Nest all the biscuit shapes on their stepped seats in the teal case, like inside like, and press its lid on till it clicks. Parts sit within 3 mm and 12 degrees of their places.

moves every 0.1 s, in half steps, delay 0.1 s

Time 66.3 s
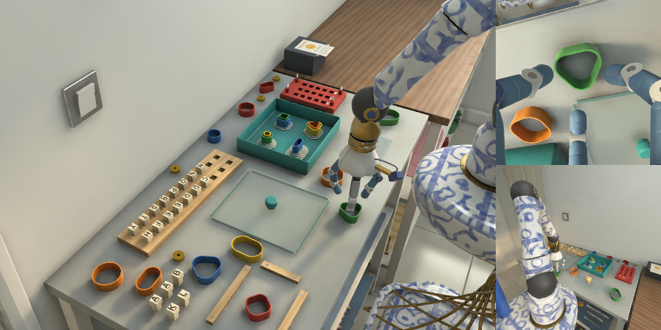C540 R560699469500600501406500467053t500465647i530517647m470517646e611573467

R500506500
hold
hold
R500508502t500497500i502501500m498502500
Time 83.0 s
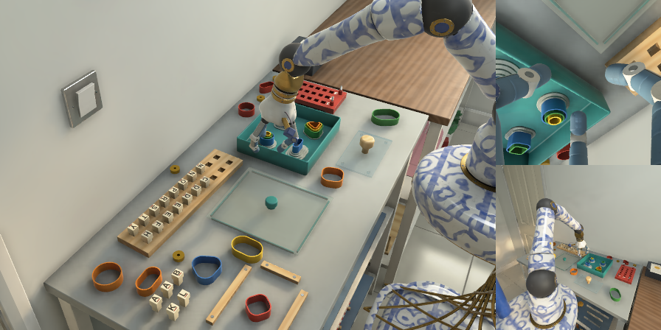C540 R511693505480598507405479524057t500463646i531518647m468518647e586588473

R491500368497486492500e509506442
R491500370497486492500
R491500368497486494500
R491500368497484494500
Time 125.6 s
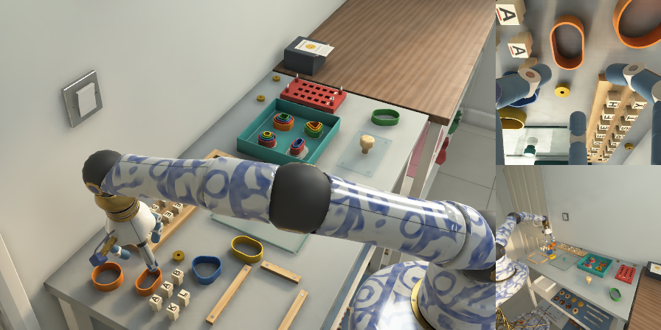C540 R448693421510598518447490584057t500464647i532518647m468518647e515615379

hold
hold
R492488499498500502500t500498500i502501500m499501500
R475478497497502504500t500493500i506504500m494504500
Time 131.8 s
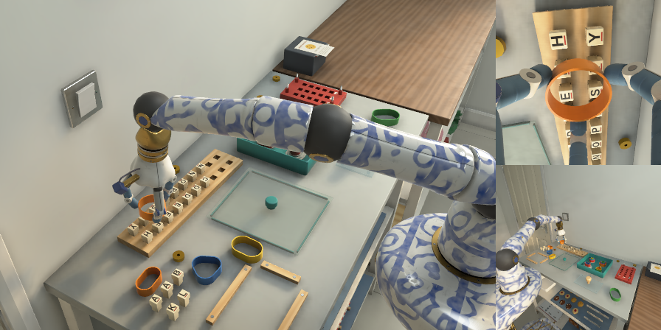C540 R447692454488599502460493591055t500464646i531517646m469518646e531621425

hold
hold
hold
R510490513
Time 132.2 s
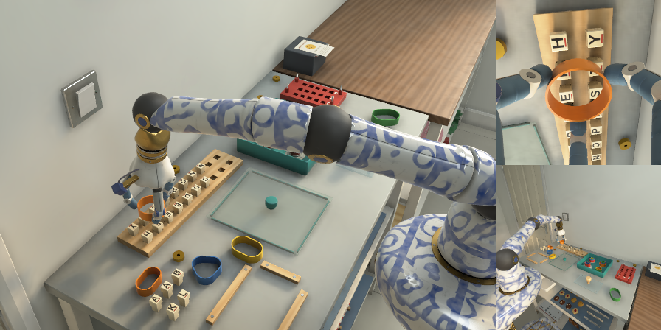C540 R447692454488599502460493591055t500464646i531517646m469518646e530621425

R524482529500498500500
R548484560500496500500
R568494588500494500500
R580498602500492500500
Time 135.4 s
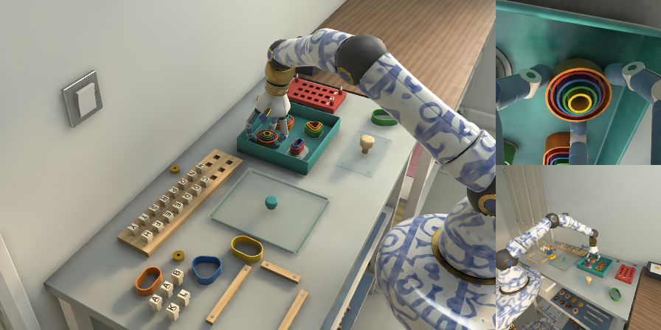C540 R512706536488599499435493576055t500464646i531517646m469518646e551611469

R500506500
hold
hold
R500506500500492500500
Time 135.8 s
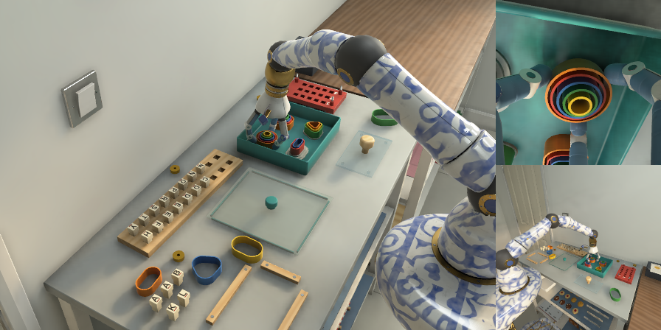C540 R512706536488599499435493576055t500464646i531517646m469518646e551611470

R502506500500482500500
R502506502500478500500
R502506502500476500500
R502504502500476500500
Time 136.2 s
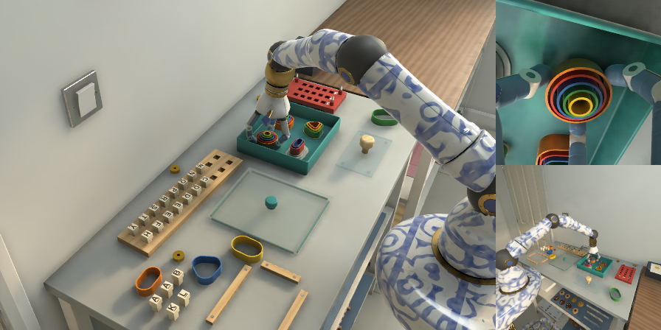C540 R512707536488599498428493569056t500464646i531518646m468517646e552611470

R502504500500480498500
R502504500498488498500
R502504500498494500500t500507498i493492498m509497498
hold
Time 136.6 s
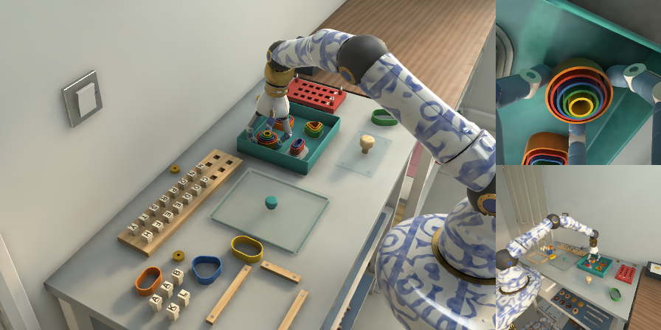C540 R512707536489599497419493559055t500465646i530520646m469517646e552612472

hold
R501498496506500501500
R501492494510500501500
R501494494
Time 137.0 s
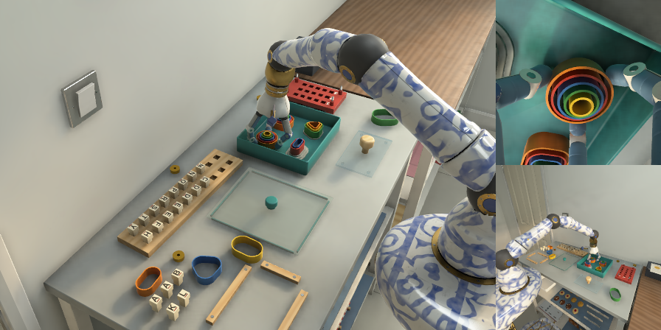C540 R513707535488599499419491558055t500465646i531518646m469517646e552609470

hold
R500504500
R500506500i491493497m508497498
hold
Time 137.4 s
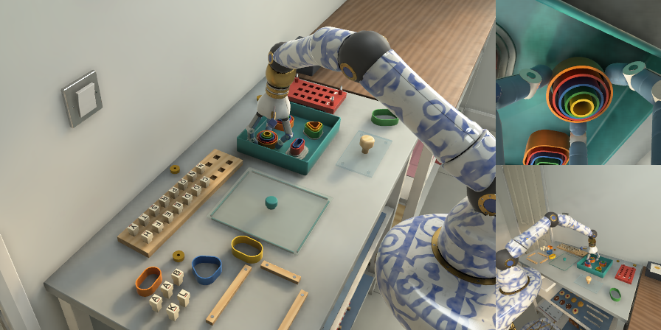C540 R513707535488599501419490558055t500465646i532518646m470517646e552609469

R500504500
hold
hold
R500500500498500500500
R500498502496500501500
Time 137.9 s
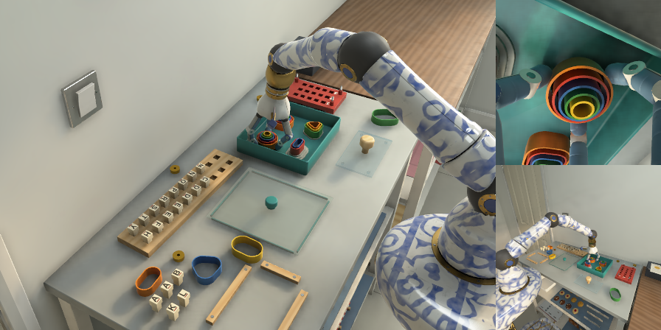C540 R513707535488599501419490558055t500465646i532517646m470518646e552609469

R501498506494500501500
R501498508492500501500
R501498506492500501500
R501498504
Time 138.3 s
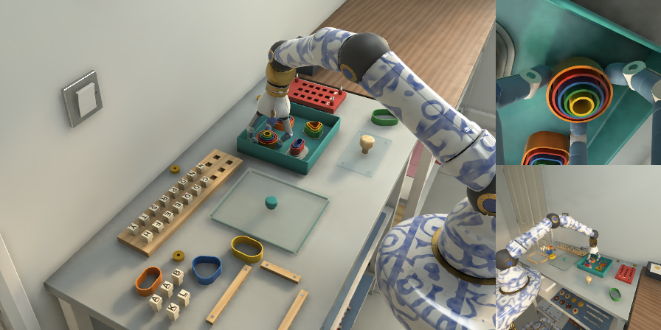C540 R513707536488599497419492558055t500465646i532517646m470518646e553611472

R498498502498500500500
R500500500
hold
hold
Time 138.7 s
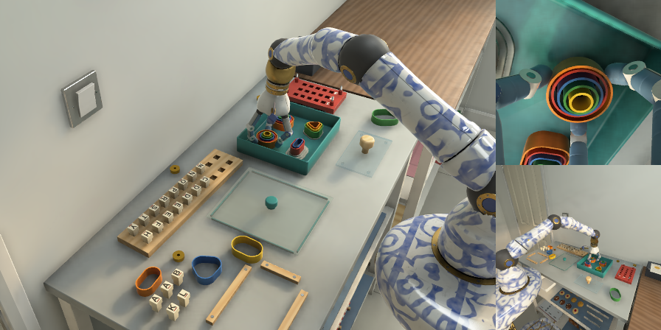C540 R513707536488599494419493558055t500465646i532517646m470518646e554613473

R500500500
R500502500
R500504500
R500504498498500498500
hold
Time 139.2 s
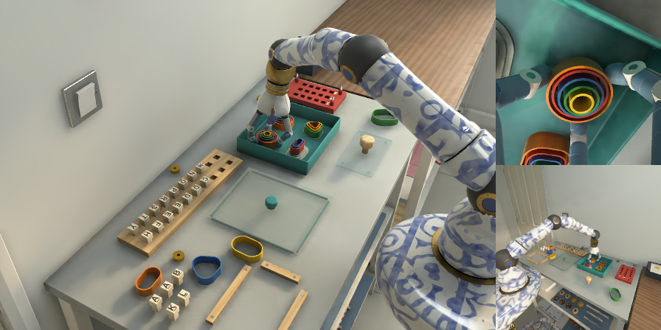C540 R513707536488599494419493558055t500465646i532517646m470518646e554613474

R500506500
hold
R500504500
hold
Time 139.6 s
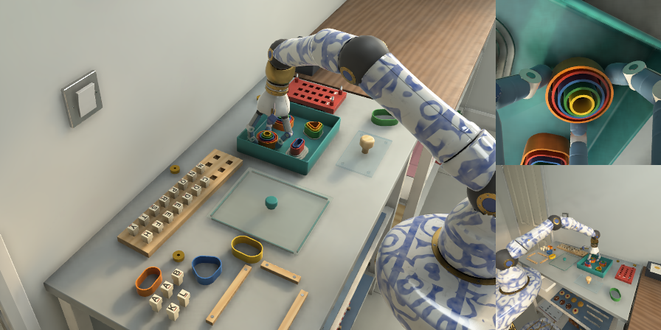C540 R513707536488599493419494558055t500465646i532517646m470518646e553613474

hold
R500504500500508500500
R500506500500516500500
R500506498500522500500
R500504498500524500500
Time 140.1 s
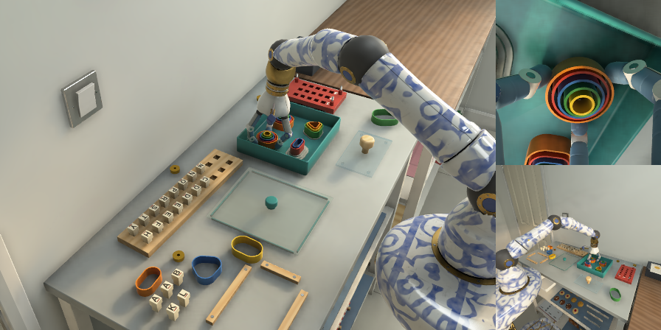C540 R513707536488599494422494563055t500465646i533516646m471519646e553613473

R498504498500524500500i489496498m505494499
R498504498500522500500
Ri487499498m504491498
Ri488501498m504490498
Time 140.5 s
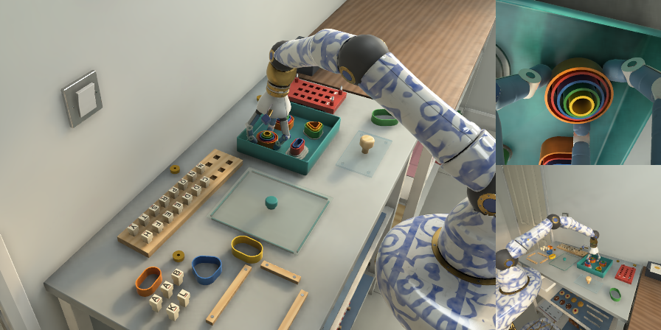C540 R513707536487599496433494574056t500464646i533514646m471521646e553612472

hold
Ri488503498m504488498
hold
R500504500500494500500e494508499
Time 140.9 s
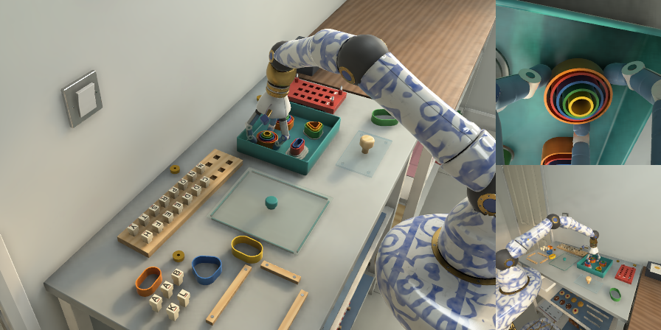C540 R512707536487599497434494575055t500464646i530518646m471521646e552612472

R500504500500484500500i492496498m503487498
R500504500500480500500
R502504500498478500500
R502504500498476498500i496495499m506492498
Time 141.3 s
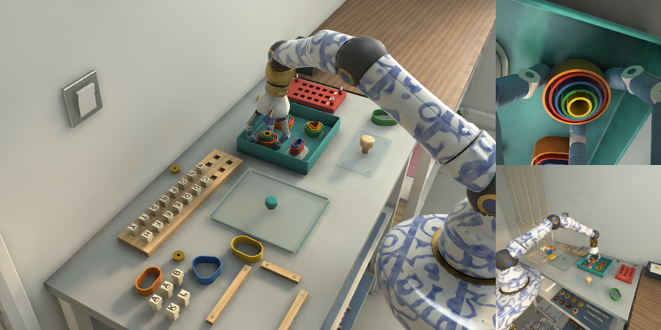C540 R512707536487599495426493567055t500463646i527519646m468517646e552613472

R502506500500476498500
R500506500500476500500i497494499
R500504500498476500500
R500504500498476500500
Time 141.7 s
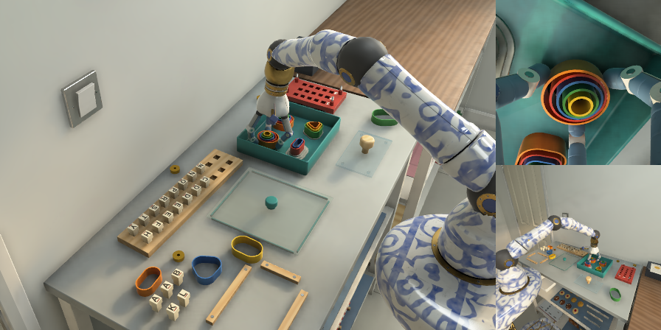C540 R512707536489599493414494551055t500463646i527518646m467517646e553614474

R500506500500478500500i498494499m508494498
R500506500500486500500
hold
hold
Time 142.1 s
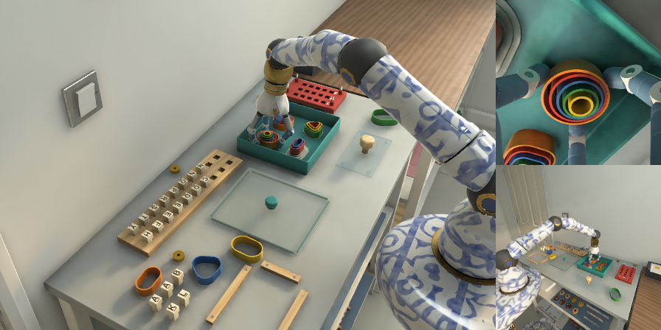C540 R512707536489599492409494542055t500463646i528518646m468517646e554615475

R500502498500500498500i499493499
R498498498502500498500
R497496496503498496500
R497494496505500495500
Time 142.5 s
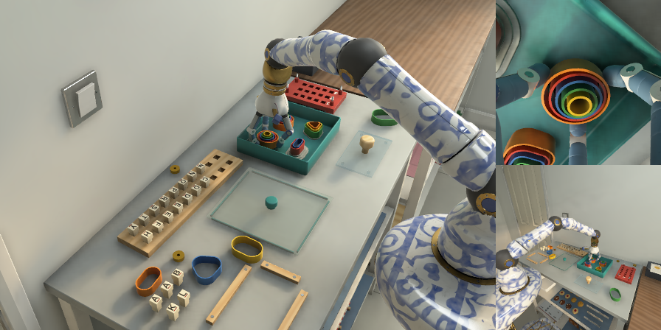C540 R512707536491599493409495542055t500463646i529516646m469518646e553615474

R496496499503500496500
R496498501501500496500m505492499
R500500500502500498500
Rt500510498i495495499
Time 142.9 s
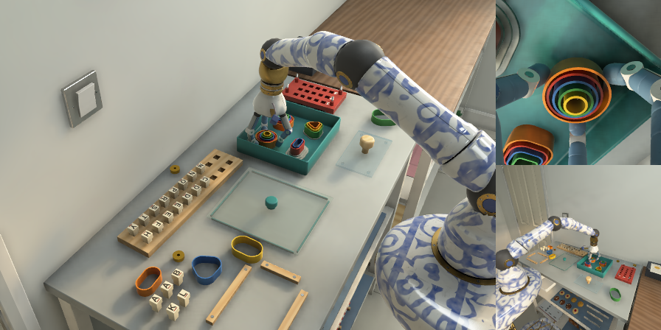C540 R512707536494600495409497542055t500463646i531516646m469515646e552615473

Ri493494498m505497499
hold
hold
R500498502502500502500
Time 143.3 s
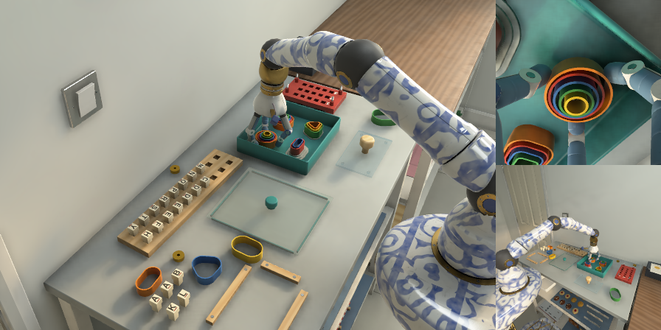C540 R512706536494600495409497542055t500464646i532516646m469515646e552615472

R503500504
R503500504502500502500
R502500502502500502500
R502502500502500502500
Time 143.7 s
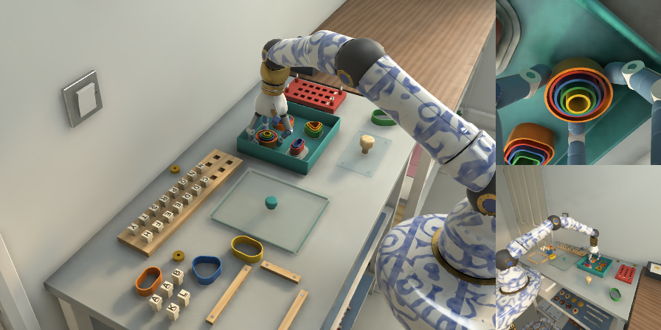C540 R512706537493600497409495542055t500464646i532516646m469516646e552614472

R500506500t500508498m506497498
R500506500
R500506500
R500508500
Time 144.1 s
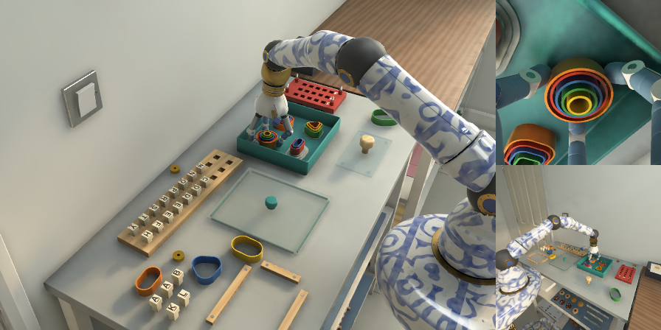C540 R512707536492600498409494542054t500464646i532516646m469516646e552613472

R500506500
hold
hold
R500504500498500498500
R500502500494500497500
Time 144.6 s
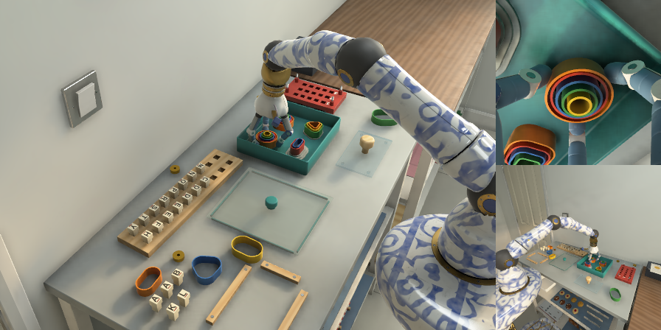C540 R512707536492600498409494542054t500465646i532516646m469516646e552614472

hold
R500500500498500498500
R500500498
hold
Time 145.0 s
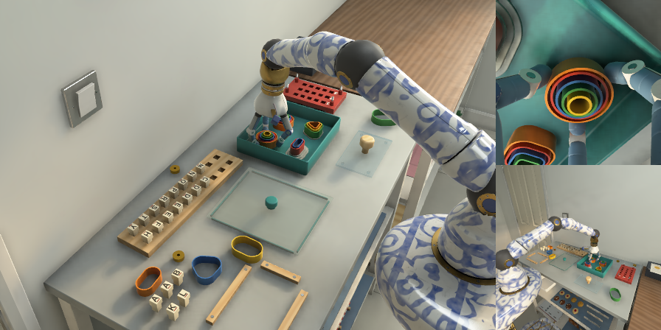C540 R512707536494600494409497542055t500465646i532516646m470516646e552616473

R500502498502500502500
R500504498504500503500i492493498m506497499
R500504498504500503500
R500504500504500501500
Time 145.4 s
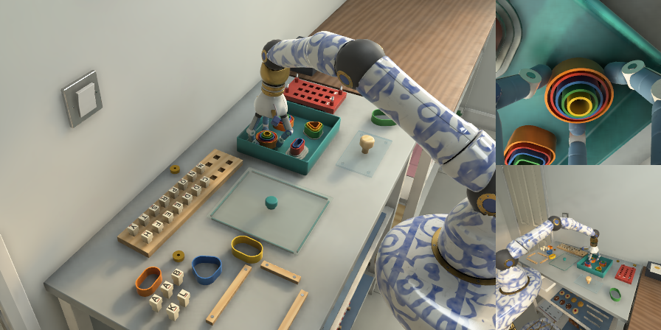C540 R512707536493600496409495542055t500465646i532516646m470517646e552614472

hold
hold
R498502502496500499500
R498498502494500497500
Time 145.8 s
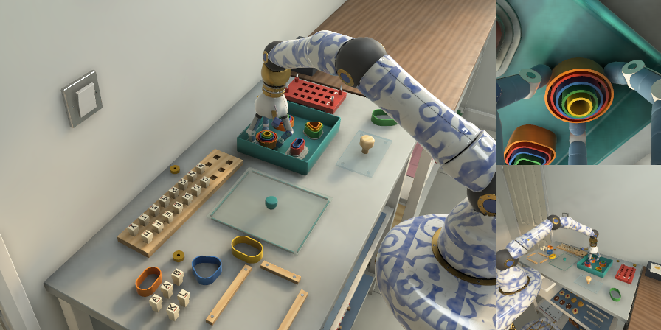C540 R512707536493600498409494542054t500465646i532516646m470517646e552613472

R498496502
R498494500498504500500i491494497m506498498
R500494500500516500500
R502498500502528500500
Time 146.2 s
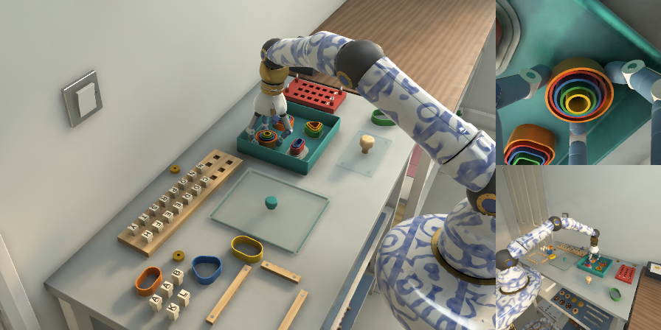C540 R512707536494600495410497543055t500465646i532516646m470517646e552615473

R500500498504532501500
R500498500504530501500
R500498500502518500500
hold
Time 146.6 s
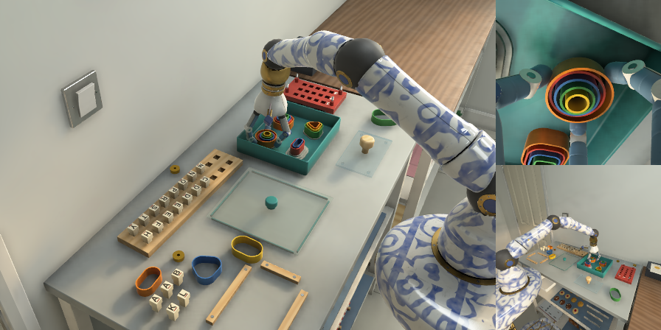C540 R512706537493600498421495561055t500465646i532516646m470517646e551613471

hold
hold
R502502500i490495498m506497499
R502504500498500498500
R502504500
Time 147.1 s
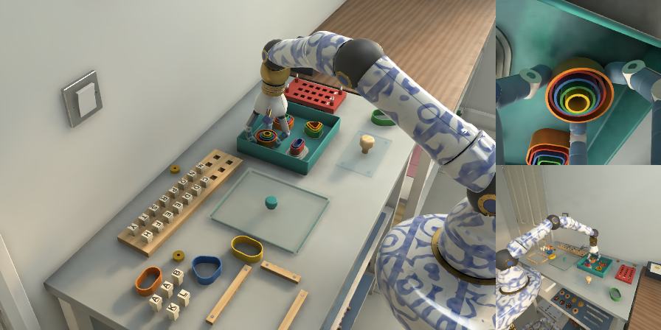C540 R512706536493600499423496563055t500465646i532517646m470517646e551613471

R502504500
R502502498t500506499i490493497
hold
R502500500500500502500
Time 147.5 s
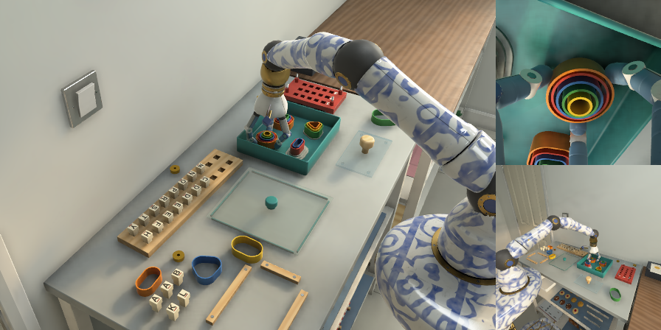C540 R513707536494600497423497564055t500465646i532517647m470517646e551614471

R502502500503500504500
R502502500503500504500
R500504500503500504500
Ri491494497
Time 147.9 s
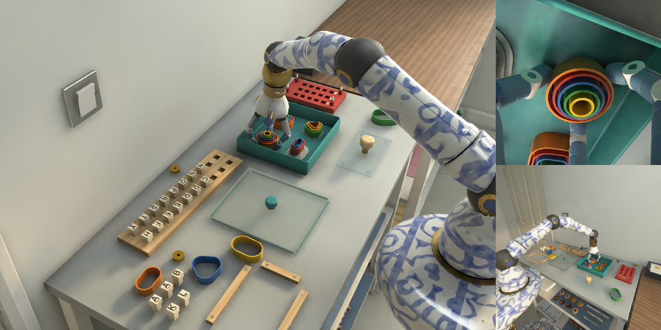C540 R513707536492600499423495563054t500465646i532517646m470517646e551613471

hold
hold
R500506500500490500500i490494497
R498508500500484500500
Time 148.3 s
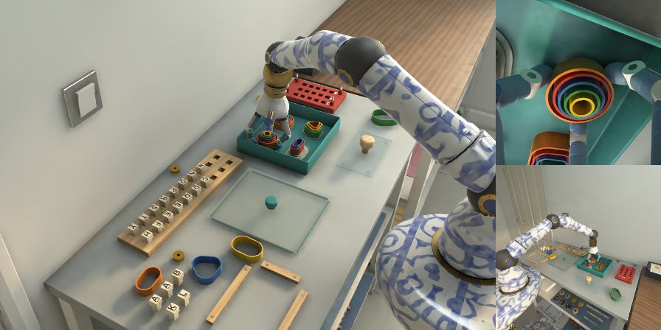C540 R513707536491600499422494563055t500465646i532517646m470517646e551612471

R500508502500496502500
R500510502500514502500
R500510502502524502500
R498510500502524502500
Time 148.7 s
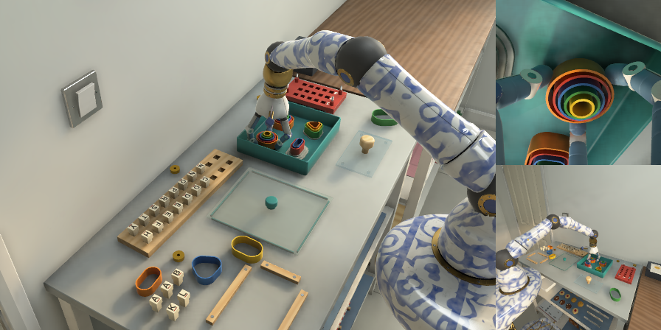C540 R513707536491600498422494563054t500466646i531518646m469517646e552613471

R496510499500510502500
R496510501500496502500i489495497
R498506500500492502500e496504499
Ri488494497e496502497
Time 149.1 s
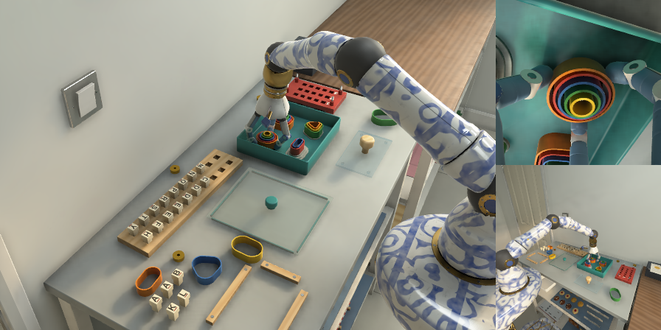C540 R513707536492600499427494568054t500466646i532517646m470518646e551613470

R498504500502498502500
hold
hold
R500504500t500504499i493496498m505498499
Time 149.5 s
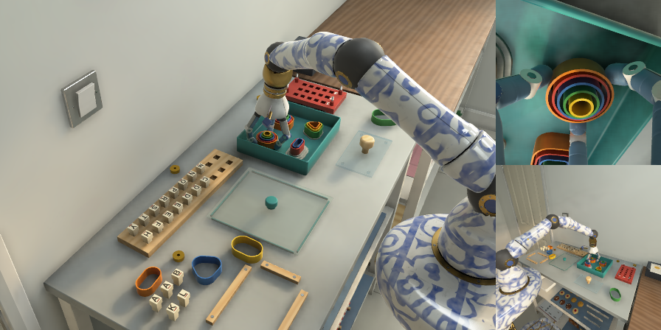C540 R513707536491600500425494566054t500465646i531518646m469517646e550613470

R500498500t500501500i498499500m502500500
R500476500t500499500i501500500m499500500
R500450498t500499500i501500500m499501500
R496440488500498500500t500498500i501501500m498501500
R490446471500494500500t500498500i502501500m498501500
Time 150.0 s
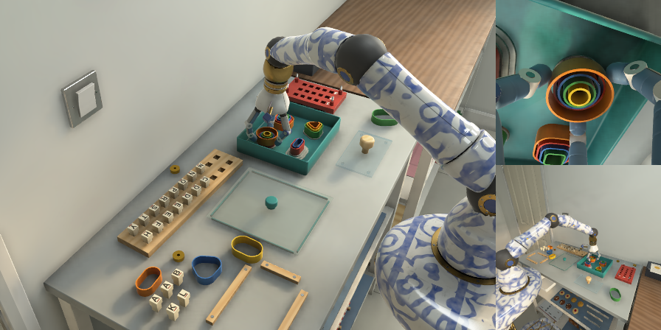C540 R513702536491600500425493566058t500464646i533518646m468518647e551609468

R479462434500488498500t500494500i505503500m495503500
R469480399500482498500t500492500i506504500m493504500
R462492380500476498500
R461496376501472496500
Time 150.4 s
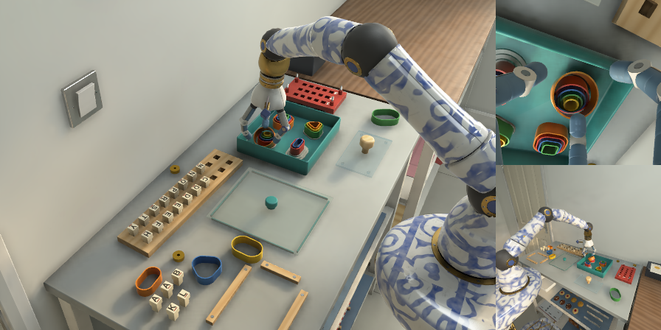C540 R508694522491600499420493559068t500458646i537521646m464520647e552600458

R461498376501470496500e492468424
R461500374499468496500e493476428
R461500376499464496500
R461500376501464496500
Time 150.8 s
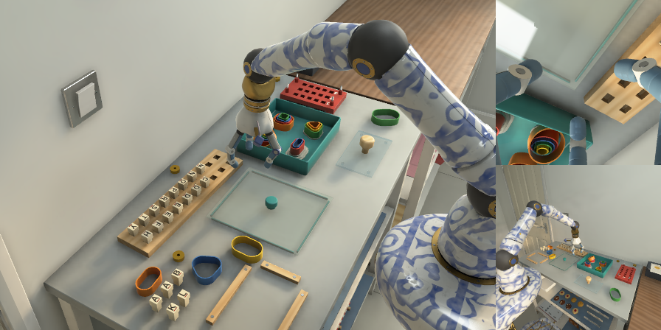C540 R500693495494600499408495540074t500455646i539522646m461522647e550592442

R459500376501464496500
R459500374501464496500
R461500374499466496500
R463500376500468498500
